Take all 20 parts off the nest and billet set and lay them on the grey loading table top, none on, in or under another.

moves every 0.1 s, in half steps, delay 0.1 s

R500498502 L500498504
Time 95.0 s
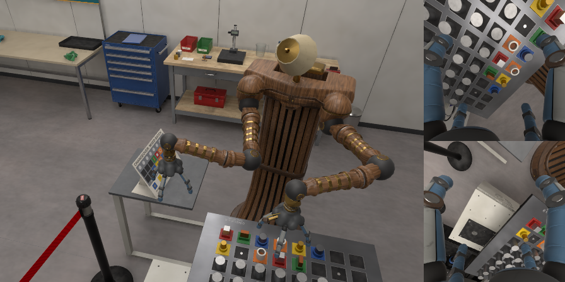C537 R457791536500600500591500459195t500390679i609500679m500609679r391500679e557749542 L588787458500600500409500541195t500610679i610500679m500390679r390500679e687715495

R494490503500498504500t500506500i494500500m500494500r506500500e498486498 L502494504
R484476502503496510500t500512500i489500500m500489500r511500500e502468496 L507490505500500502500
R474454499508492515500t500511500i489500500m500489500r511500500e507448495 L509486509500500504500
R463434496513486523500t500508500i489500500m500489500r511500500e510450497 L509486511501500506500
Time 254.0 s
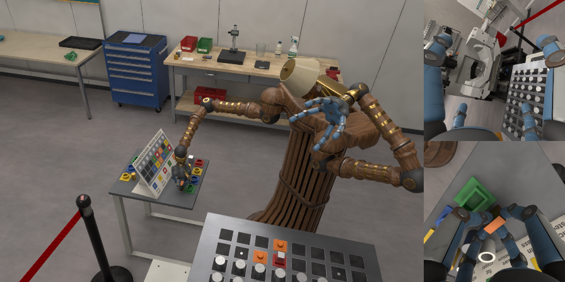C537 R462879625500600500403500525014t500482676i529500680m499516676r473499679e504776714 L606672503422528444449522583195t500610679i610500679m500390679r390500679e709708468

Rt500499500i501500500m500501500r499500500
Rt500499500i501500500m500501500r499500500
R502498500t500498499i501500499m500502499r499500499
R502492502t500497499i502500499m500502499r498500499
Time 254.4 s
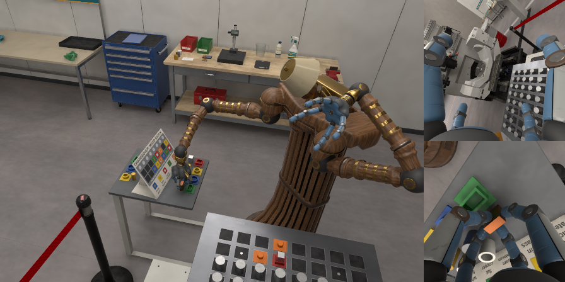C537 R462879625500600500403500525018t500480677i532500681m499518677r470499680e504776714 L607672503422528444449522583195t500610679i610500679m500390679r390500679e709708468

R502478502t500489501i507500499m501514501r493500499
R504458498t500483502i511500499m501520502r487501499e501486506
R510436485t500480502i514500499m501523502r484501499
R518422468t500481501i515500499m500520501r485501500
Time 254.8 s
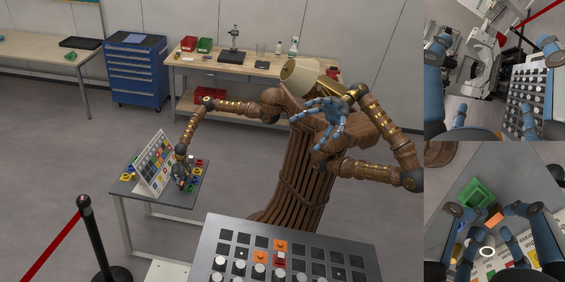C537 R462873624500600500403500525048t500466678i540500679m500533677r461500679e505774715 L606672503422528444449522583195t500610679i610500679m500390679r390500679e709708468

R531422438500494500500t500488501i509500500m500514501r491500500
R544430412500488498500
R550438401502484498500r499500500
R550440399500482500500t500499500
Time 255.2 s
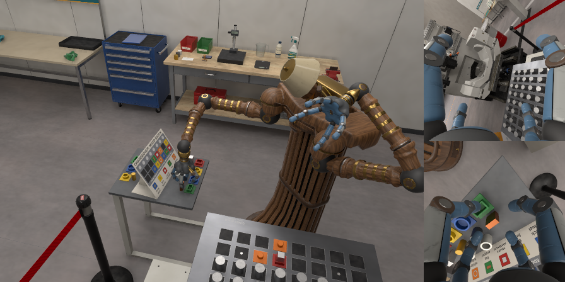C537 R470857609500600500402500519079t500451679i550500679m500549679r450500678e500765709 L607672503422528444449522583195t500610679i610500679m500390679r390500679e709708468

R552444401500482500500e470482423
R554448401500484500500
R560454400500484498500
R565458401500484498500
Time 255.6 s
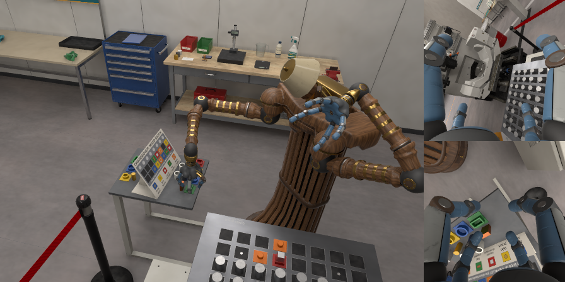C537 R481845587500600500400500506080t500450679i550500679m500550679r450500678e494760691 L607672503422528444449522583195t500610679i610500679m500390679r390500679e709708468

R567464401498482500500
R571470403498482500500
R575474402500484500500
R577478404500484500500
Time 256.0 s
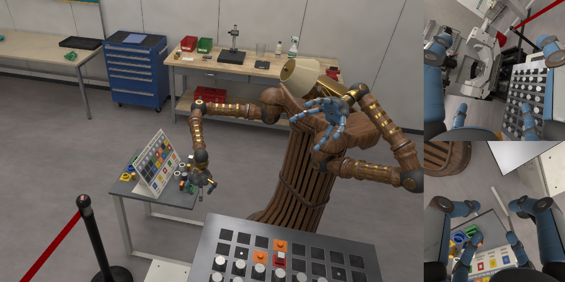C537 R496838565500600500400500493080t500450679i550500679m500550679r450500678e490756671 L607672503422528444449522583195t500610679i610500679m500390679r390500679e709708469

R579482406498482498500
R579486408498482498500e508508396
R581488407498484500500
R583490407498484500500
